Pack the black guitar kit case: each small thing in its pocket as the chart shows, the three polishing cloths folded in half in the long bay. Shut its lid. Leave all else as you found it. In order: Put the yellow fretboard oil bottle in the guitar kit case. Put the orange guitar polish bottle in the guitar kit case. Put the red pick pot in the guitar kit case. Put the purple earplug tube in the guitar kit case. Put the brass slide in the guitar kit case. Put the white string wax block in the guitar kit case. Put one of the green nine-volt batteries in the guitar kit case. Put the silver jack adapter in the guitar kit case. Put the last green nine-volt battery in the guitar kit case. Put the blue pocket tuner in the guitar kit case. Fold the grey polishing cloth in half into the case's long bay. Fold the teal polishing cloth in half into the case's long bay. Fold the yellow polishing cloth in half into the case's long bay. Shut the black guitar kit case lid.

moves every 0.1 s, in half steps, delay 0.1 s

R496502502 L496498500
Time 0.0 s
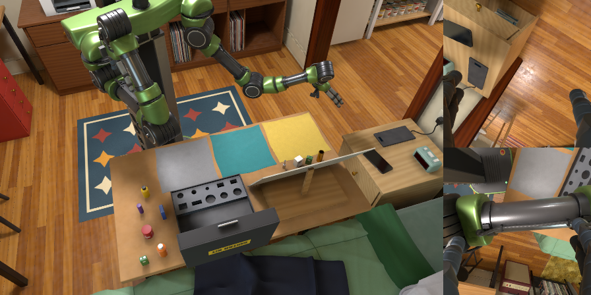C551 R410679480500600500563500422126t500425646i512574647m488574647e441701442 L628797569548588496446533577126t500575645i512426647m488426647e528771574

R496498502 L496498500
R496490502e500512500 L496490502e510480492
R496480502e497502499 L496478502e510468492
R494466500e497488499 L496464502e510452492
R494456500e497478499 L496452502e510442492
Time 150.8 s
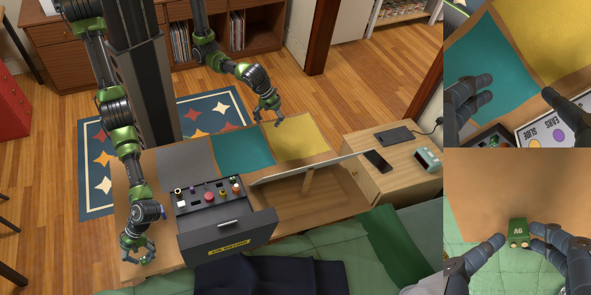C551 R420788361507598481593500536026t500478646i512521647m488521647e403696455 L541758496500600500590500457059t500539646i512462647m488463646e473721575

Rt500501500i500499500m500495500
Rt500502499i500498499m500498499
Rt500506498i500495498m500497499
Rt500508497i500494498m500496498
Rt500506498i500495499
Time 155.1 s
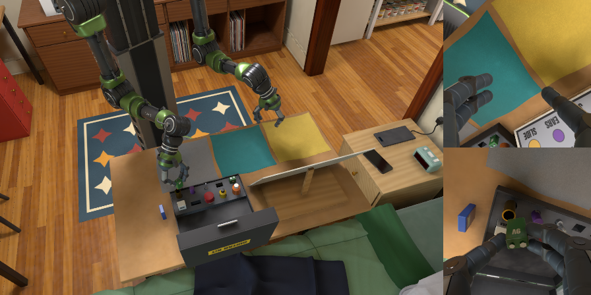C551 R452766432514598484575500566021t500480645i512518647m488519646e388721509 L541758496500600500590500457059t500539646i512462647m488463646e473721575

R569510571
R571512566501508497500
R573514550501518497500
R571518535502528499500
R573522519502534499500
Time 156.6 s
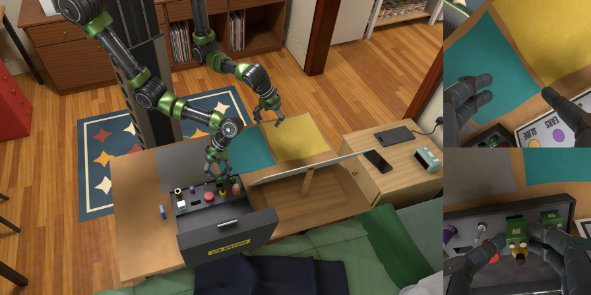C551 R488778441505598480598499521021t500480645i512518647m488519646e423709495 L541758496500600500590500457059t500539646i512462647m488463646e473721575

R496500502500500500500
hold
hold
R497502499
R497504499
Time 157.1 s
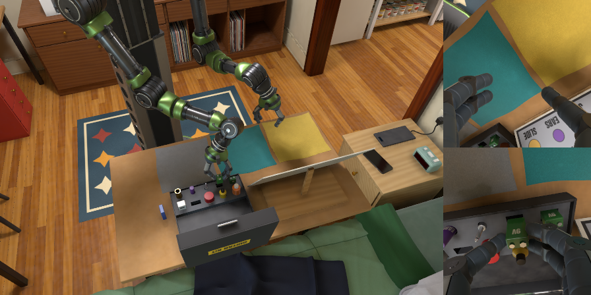C551 R488778441505598480598499521021t500480645i512518647m488519646e423709495 L541758496500600500590500457059t500539646i512462647m488463646e473721575

R497508497502498499500
R495510498
R494512496503498501500
R494510496503498501500
R495508498
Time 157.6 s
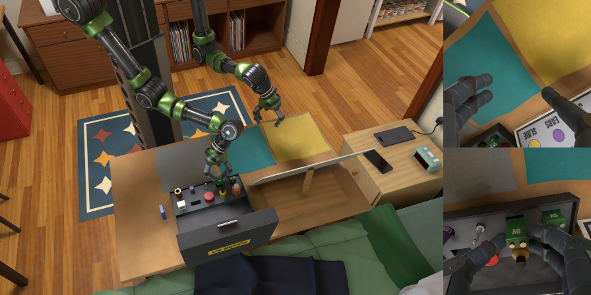C551 R488780440505598481597499522021t500480645i512518647m488519646e424708494 L541758496500600500590500457059t500539646i512462647m488463646e473721575

R496506500
hold
hold
hold
hold
hold
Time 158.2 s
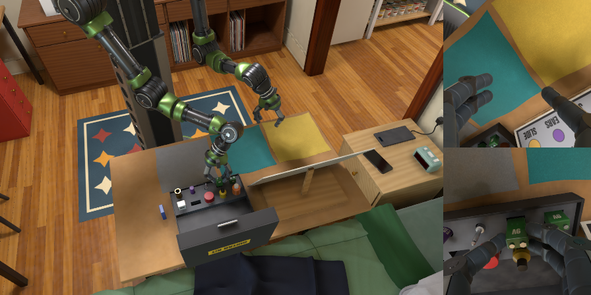C551 R488781440505598482597499523021t500480645i512518647m488519646e424708494 L541758496500600500590500457059t500539646i512462647m488463646e473721575

R494500500
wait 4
R497500503
R497502503
hold
R497504503
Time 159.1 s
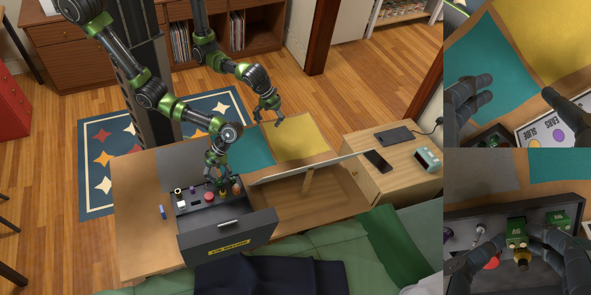C551 R488781439505598482597499523021t500480645i512518647m488519646e424708494 L541758496500600500590500457059t500539646i512462647m488463646e473721575

R497504503
R497504503
R496502502
hold
R496500502
